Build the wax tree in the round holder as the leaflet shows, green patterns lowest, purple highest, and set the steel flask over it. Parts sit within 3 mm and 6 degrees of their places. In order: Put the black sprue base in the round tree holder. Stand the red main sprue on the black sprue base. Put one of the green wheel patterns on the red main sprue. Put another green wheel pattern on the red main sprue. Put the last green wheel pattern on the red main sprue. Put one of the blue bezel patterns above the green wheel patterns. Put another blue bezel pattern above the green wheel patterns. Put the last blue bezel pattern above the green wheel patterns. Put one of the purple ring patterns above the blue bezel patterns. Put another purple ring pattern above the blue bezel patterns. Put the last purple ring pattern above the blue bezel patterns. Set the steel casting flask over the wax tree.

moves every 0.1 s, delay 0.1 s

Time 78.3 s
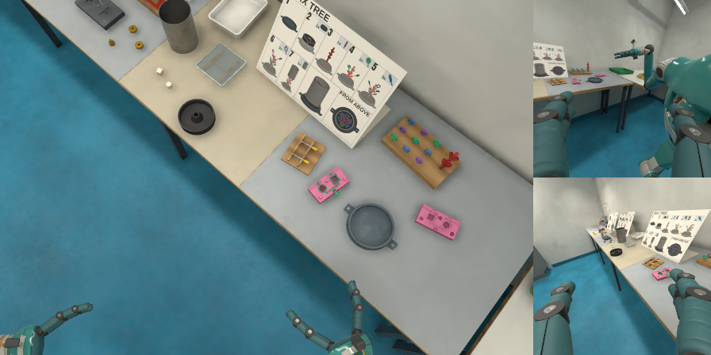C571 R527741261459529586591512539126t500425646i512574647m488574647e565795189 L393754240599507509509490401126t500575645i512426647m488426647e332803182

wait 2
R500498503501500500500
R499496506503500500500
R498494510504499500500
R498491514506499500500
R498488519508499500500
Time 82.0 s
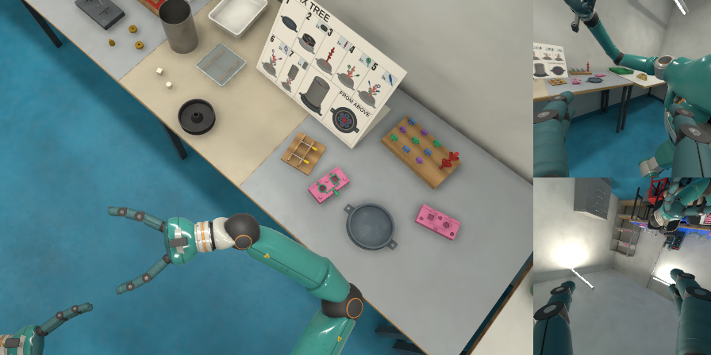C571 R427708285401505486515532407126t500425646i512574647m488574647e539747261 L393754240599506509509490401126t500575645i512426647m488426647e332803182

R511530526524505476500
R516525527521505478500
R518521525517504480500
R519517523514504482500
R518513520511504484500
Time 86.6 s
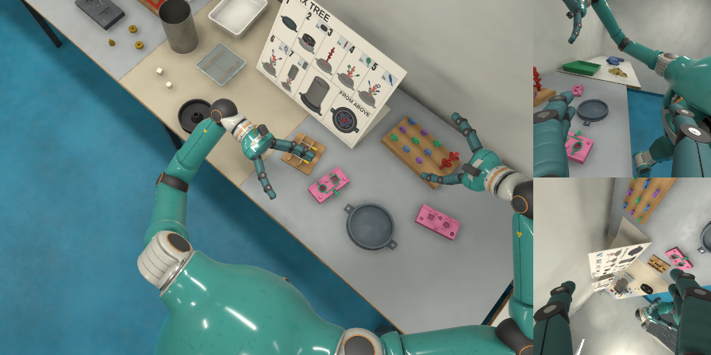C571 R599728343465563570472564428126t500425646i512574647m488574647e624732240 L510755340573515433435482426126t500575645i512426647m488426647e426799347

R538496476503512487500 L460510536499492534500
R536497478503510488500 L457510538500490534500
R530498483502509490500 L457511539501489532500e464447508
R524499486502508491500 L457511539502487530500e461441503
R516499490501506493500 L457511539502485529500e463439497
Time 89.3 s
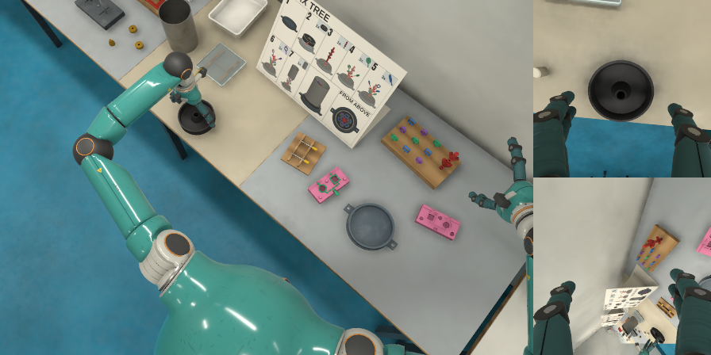C571 R624726329504561579476577441126t500425646i512574647m488574647e622724216 L441793405500600500578500438126t500572647i512428648m488428648e391743350

L500520500t500504497i500498498m500498498
L500514500t500495501i500504501m500504501
L500507500t500485502i500510502m500510502
Lt500505498i500497498m500497498
L500500500t500508497
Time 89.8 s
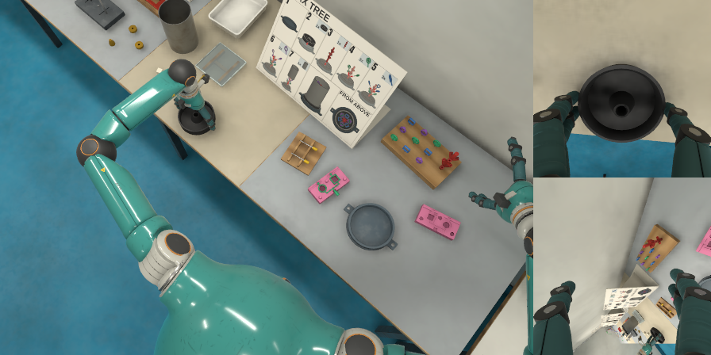C571 R624726329503561579476577441126t500425646i512574647m488574647e622724217 L442802405500600500578500437111t500564648i512436649m488435649e391747351

Lt500510496i500493497m500493497
Lt500499498i500500498m500500498
Lt500487500i500511500m500511500
Li500512500m500513500
Lt500497501i500501501m500501501
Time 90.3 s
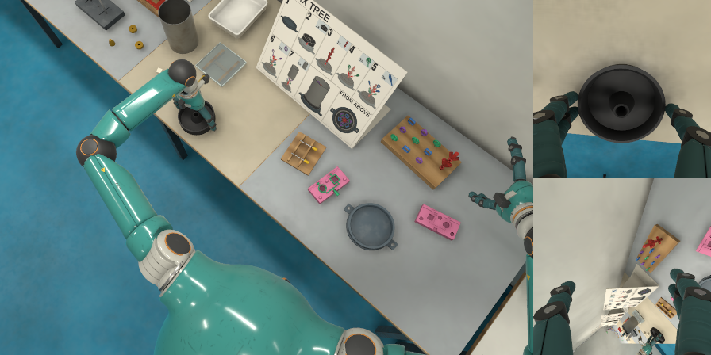C571 R624726329503561579476577441126t500425646i512574647m488574647e622724217 L441802405500600500578500438115t500566645i512435646m488434646e391747351

Lt500496502i500501502m500501502
Lt500491502i500503502m500504502
L500500500500499500500i500506502m500506502
Lt500491501i500506501m500506501
Li500507501m500507501
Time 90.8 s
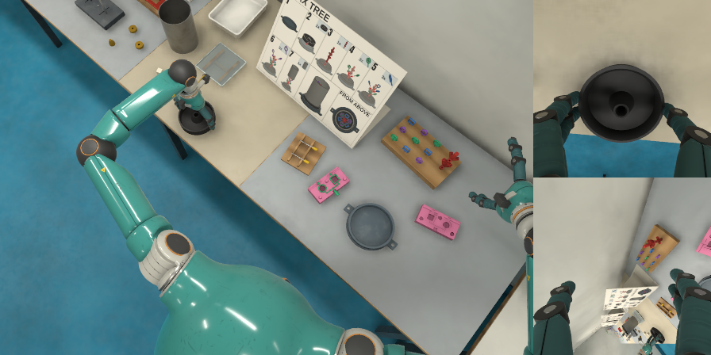C571 R624726329503561579476577441126t500425646i512574647m488574647e622724216 L442802405500600500578500438109t500562646i512437648m488436647e391747351

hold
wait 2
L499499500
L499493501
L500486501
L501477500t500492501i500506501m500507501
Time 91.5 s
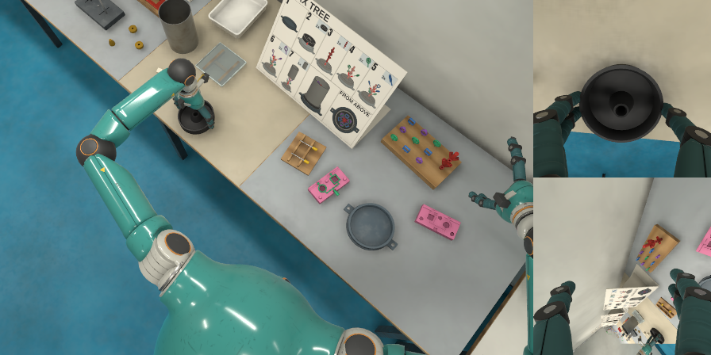C571 R624726329504562579476577441126t500425646i512574647m488574647e622724217 L441800406500600500579500438106t500561646i512439648m488438647e391746351

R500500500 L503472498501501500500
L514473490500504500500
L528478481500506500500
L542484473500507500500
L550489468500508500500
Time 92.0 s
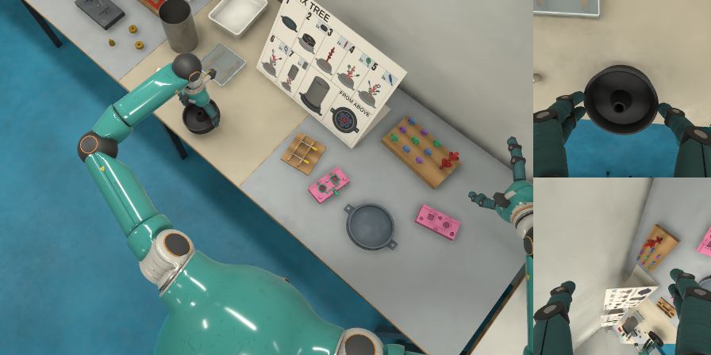C571 R624726329504562579476577441126t500425646i512574647m488574647e622724217 L450787400500600501575500433097t500556647i512442648m488442648e393743352

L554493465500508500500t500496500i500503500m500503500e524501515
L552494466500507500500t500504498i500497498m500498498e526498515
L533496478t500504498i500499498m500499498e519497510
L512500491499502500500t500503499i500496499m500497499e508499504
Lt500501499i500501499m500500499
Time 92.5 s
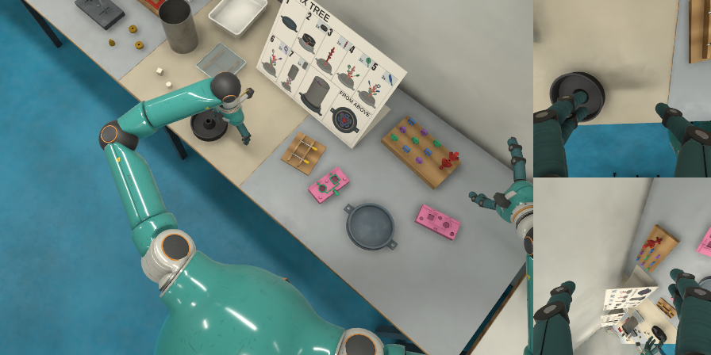C571 R624726329504562579476577441126t500425646i512574647m488574647e622724217 L472784385500600501567501426095t500556646i512443647m488444647e405744359

L499501501499500499500t500501500
Lm500501500
L500500500500500500500t500502500i500499500m500499500
L494500504500499500500t500510500i500490500m500490500
L485500510500497500500t500518500i500482500m500482500
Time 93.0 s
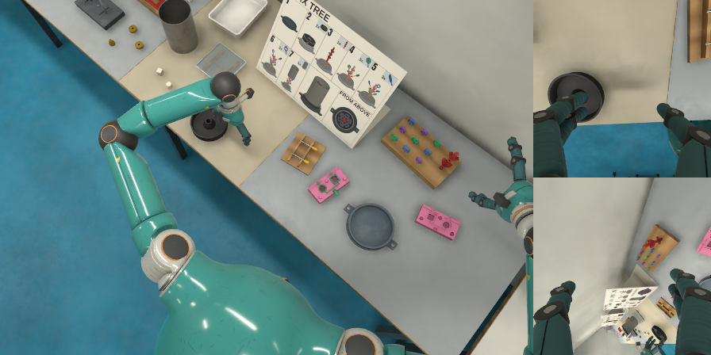C571 R624726329503561579476577441126t500425646i512574647m488574647e622724217 L472784385500600500566500425097t500558645i512444647m488444646e405744359

L475499517500495500500
L467498522500495500500
L465499524500495500500t500502500
L468502522500495500500
L475507517500496500500
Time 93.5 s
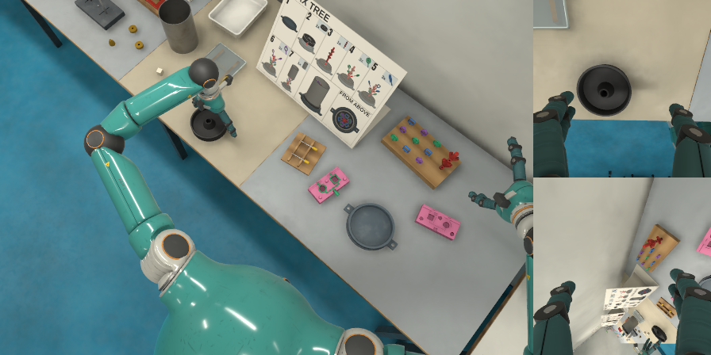C571 R624726329503561579476577441126t500425646i512574647m488574647e622724217 L457784395500600500573500431126t500575645i512426646m488426646e397741355

L484512511500497501500
L492514506500498501500
L498512502
L500508500
hold
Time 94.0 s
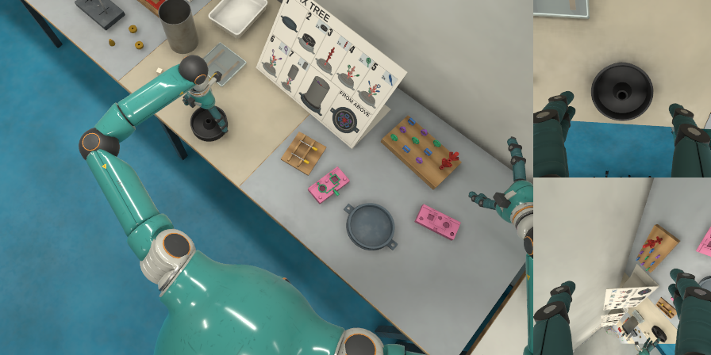C571 R624726329504562579476577441126t500425646i512574647m488574647e622724217 L451790400500600500575500434126t500575646i512426646m488426646e394742353

hold
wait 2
L500509500t500497500i500502500m500503500
L500519500500500499500t500492503i500507503m500507503
L500524500t500497500i500503500m500503500
L500523500t500492502i500507502m500507502
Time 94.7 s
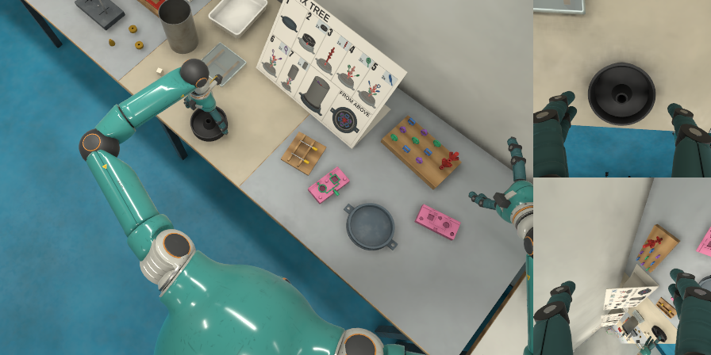C571 R624726329503561579476577441126t500425646i512574647m488574647e622724217 L451794399500600500575500434126t500572646i512428647m488429647e394743353

L500518500t500482504i500514503m500514503
L499512500t500498500i500501500m500501500
L500506500t500492501i500506501m500506501
Lt500509496i500493497m500493497
Lt500509496i500493497
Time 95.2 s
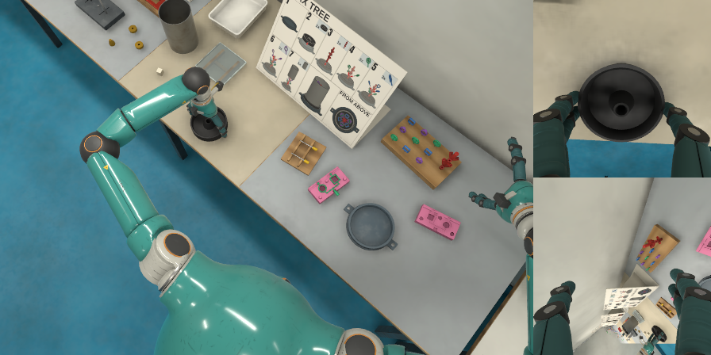C571 R624726329503561579476577441126t500425646i512574647m488574647e622724217 L451802399501600500575499434112t500564648i512435649m488435649e393746352

Lt500511496i500492497m500492497
Lt500497499i500502499m500502499
Lt500485501i500513500m500512500
Lm500514501
Lt500497501i500501501m500501501
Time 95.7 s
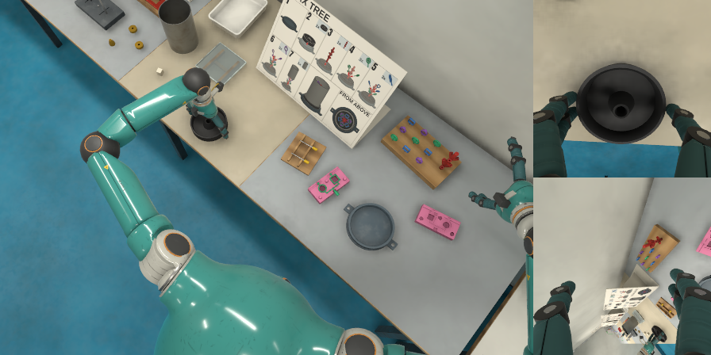C571 R624726329504562579476577441126t500425646i512574647m488574647e622724217 L451802399501600500575499434116t500567645i512434646m488434646e393746352

Lt500496502i500501502m500501502
Lt500492502i500504502m500504502
Lt500491502i500506502m500506502
Lt500491501i500506501m500507501
Li500506501
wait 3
L499499501
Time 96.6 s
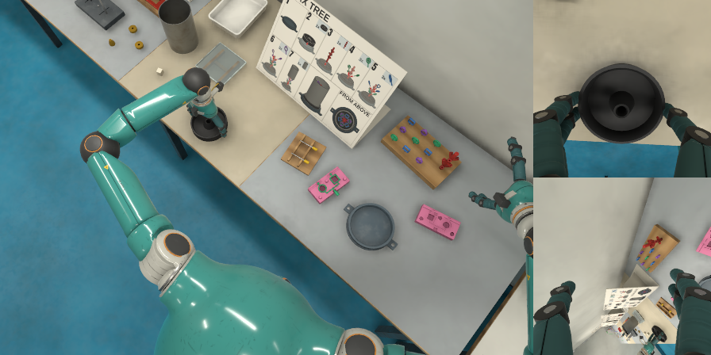C571 R624726329504561579476577441126t500425646i512574647m488574647e622724217 L451802399501600500575499434107t500562646i512438647m488438648e393746352

L499493501
L500485501501499501500t500491501i500506501m500506501
L501476500501500501500
L504471497500501500500
L516473489500504500500
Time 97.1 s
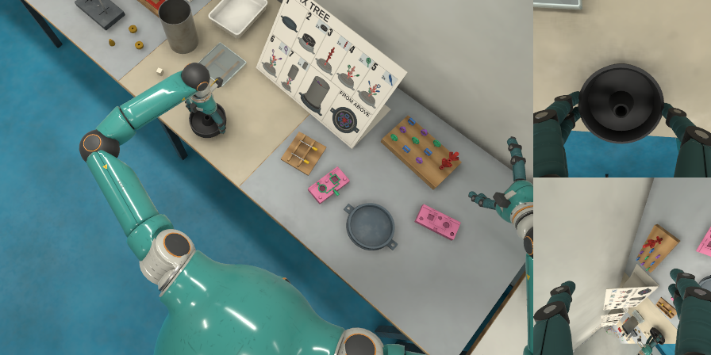C571 R624726329504562579476577441126t500425646i512574647m488574647e622724217 L451795400500600501575501434106t500561646i512438647m488438648e394744353

L530479480500506500500
L543484472500508500500
L550488467500508500500e527504516
L554491464500508500500e532501517
L555493463499508500500e539498518
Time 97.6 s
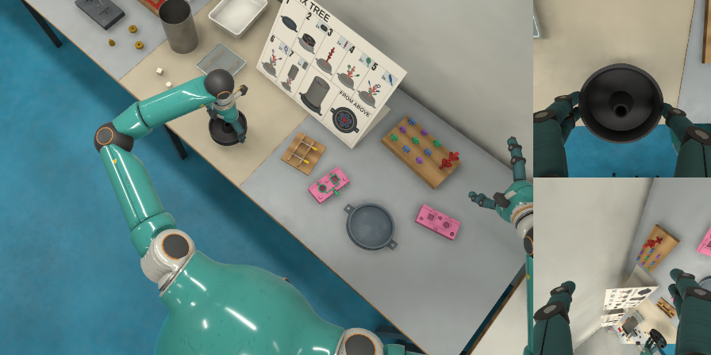C571 R624726329504562579476577441126t500425646i512574647m488574647e622724217 L468786388500600501568501427105t500560646i512438648m488438648e402744358

L555494463499507500500e540493516
L555495463500507500500e544492514
L555495463500507499500i500507501m500507501e549491512
L554497463500507500500e551491509
L554497463500507500500e555495506
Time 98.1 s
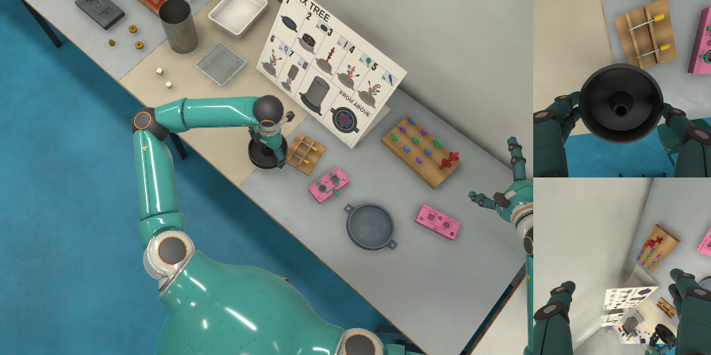C571 R624726329504562579476577441126t500425646i512574647m488574647e622724216 L500783367500600501556501417105t500560646i512439647m488439648e425741366

L555496463500507499500e557487501
L554498463499507499500e556489497
L555496464500507499500e559491492
L555499463500507500500
R500501500 L554499463500507500500
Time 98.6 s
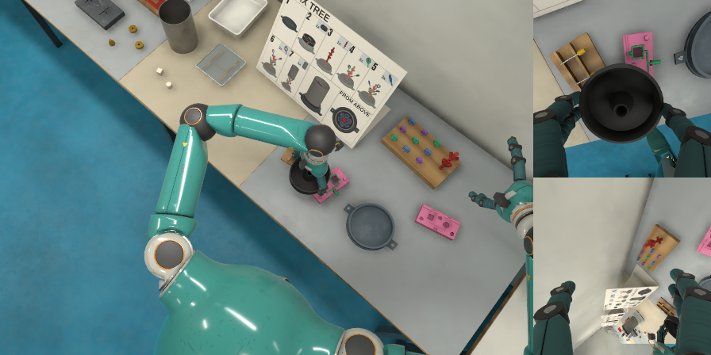C571 R624726329504562579476577441126t500425646i512574647m488574647e622724216 L530782347499600501545501411104t500560646i512439647m488439648e456736366

L554499463500507499500
L554500464500507499500
L552502465500508499500
L549504466500508499500
L542506471500507499500
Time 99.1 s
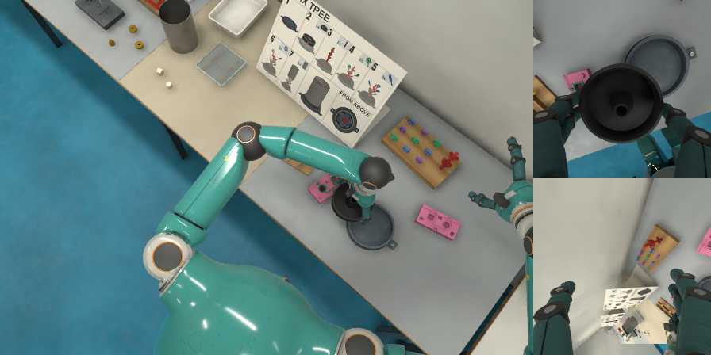C571 R624726329504562579476577441126t500425646i512574647m488574647e622724216 L559783327499600500532500405104t500560646i512439647m488439648e487735353

L534509477500506499500
L522515486500505499500
L511520493
L504519498500501500500
L501514499
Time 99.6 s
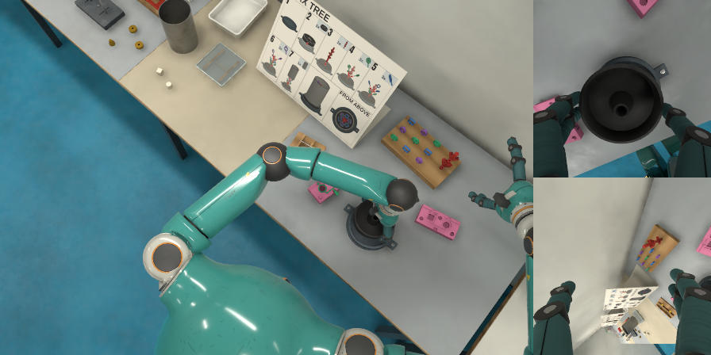C571 R624726329504562579476577441126t500425646i512574647m488574647e622724216 L572790318500600500524500403104t500560646i512439647m488439648e501738341

L500507500
hold
hold
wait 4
L500501495500500499500
L501503492
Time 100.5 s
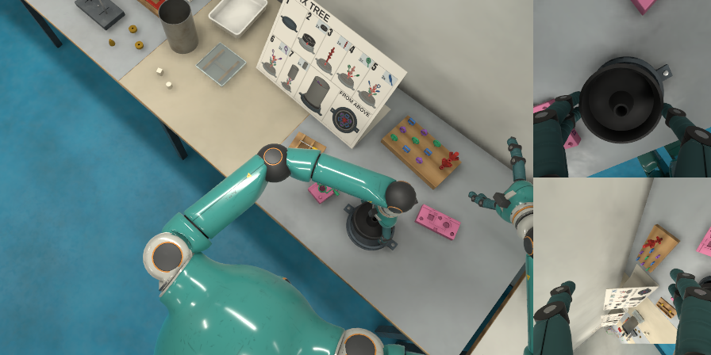C571 R624726329503562579476577441126t500425646i512574647m488574647e622724216 L572793318499600500524500403104t500560646i512439647m488439648e501740341

L501503494
hold
hold
L500499500
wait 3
L500501500
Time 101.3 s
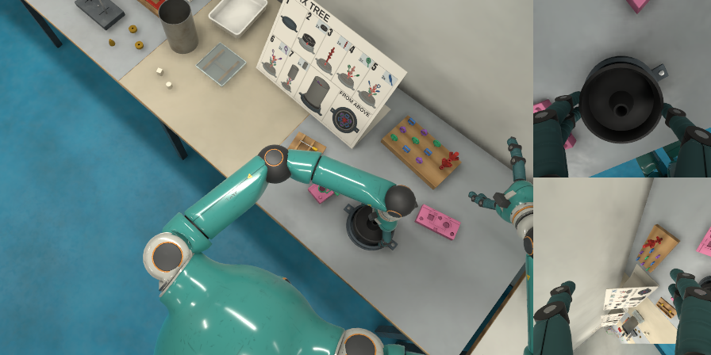C571 R624726329503561579476577441126t500425646i512574647m488574647e622724216 L572794316500600500524500403104t500560646i512439647m488439648e502740340

L500503500
L500505500
L500505500
L500505500
L500506500
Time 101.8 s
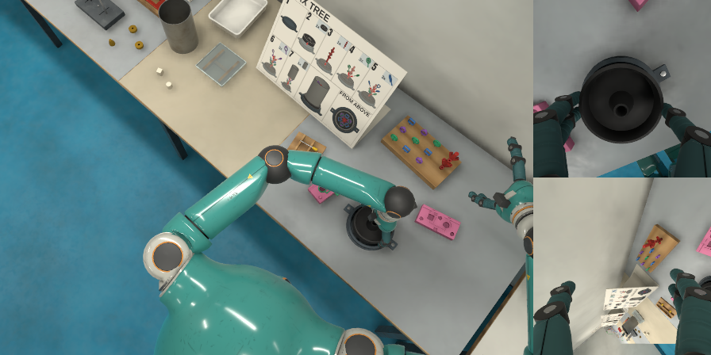C571 R624726329503562579476577441126t500425646i512574647m488574647e622724216 L572796316500600500524500403104t500560646i512439647m488439648e502741340

L499506500
L500505500
L500505500
L500505500
L500505500
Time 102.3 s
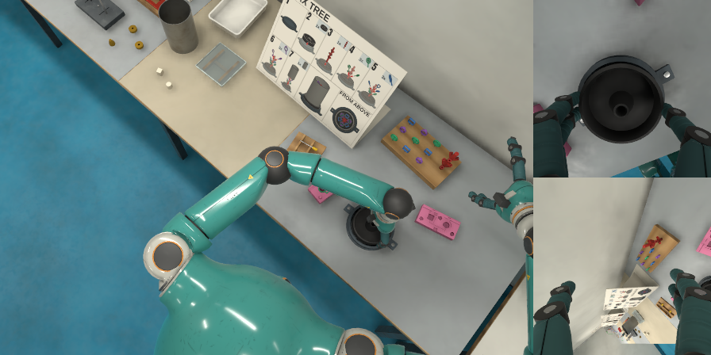C571 R624726329503562579476577441126t500425646i512574647m488574647e622724216 L572799316500600500524500403104t500560646i512439647m488439648e502743340

L500505500
L500506500
L500499500
hold
hold
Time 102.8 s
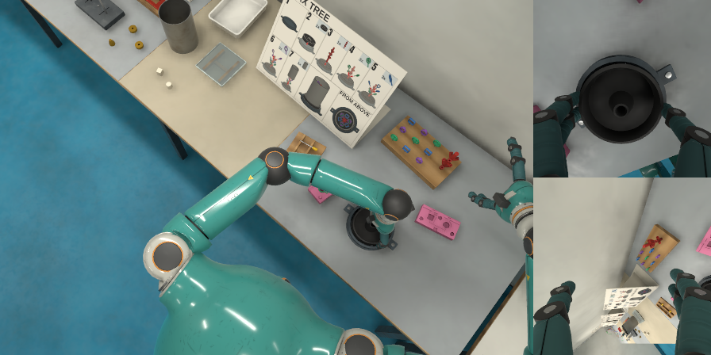C571 R624726329503562579476577441126t500425646i512574647m488574647e622724216 L572800316500600500524500403104t500560646i512439647m488439647e502744340

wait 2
L500500500
Rt500505500i500495500m500495500 Lt500494501i500505501m500505501
Rt500512500i500488500m500488500 Lt500498500i500501500m500501500
Lt500501500i500499500m500499500
Rt500510499i500490499m500490499 Lt500502500i500497500m500498500
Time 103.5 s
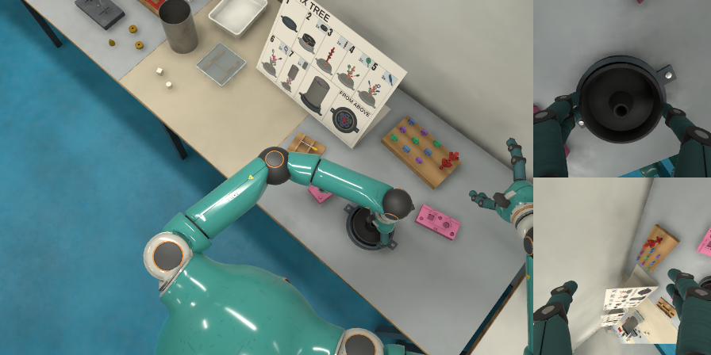C571 R624726329504561579476577441121t500430646i512568647m488568647e622724216 L572800316500600500524500403105t500561646i512439647m488439647e502744341

Rt500507500i500489500m500489500 Lt500503500i500497500m500497500
Rt500506500i500489500m500489500 Lt500505500i500496500m500496500
Rt500506500i500488500m500488500 Lt500510500i500493500m500491500
Rt500506500i500489500m500489500 Lt500510500m500493500
Rt500507500i500488500m500488500 Lt500506500i500496500
